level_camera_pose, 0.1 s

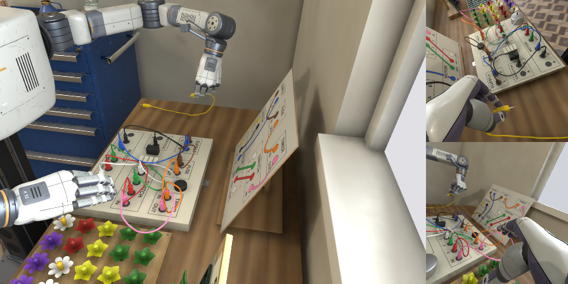R -251 474 449, 23 82 52, 83 -44 34, 96, tips 15 -12 123, 21 106 124, 4 106 125, -13 107 122, -28 104 102. L -43 503 947, -25 91 32, 7 -31 95, 0, tips 17 -36 124, 16 -57 125, 7 -45 63, -10 -43 56, -22 -42 51. Base. Camera 661, 1 60 80, 100 -2 0
R437618362523582552583456534096t500500500i500500500m500500500r500500500l500500500 L489626487475591532507469595000t500500500i500500500m500500500r500500500l500500500 B500500500

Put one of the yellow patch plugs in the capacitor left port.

L484624482487597519537487592000t504471487i506528486m500500501
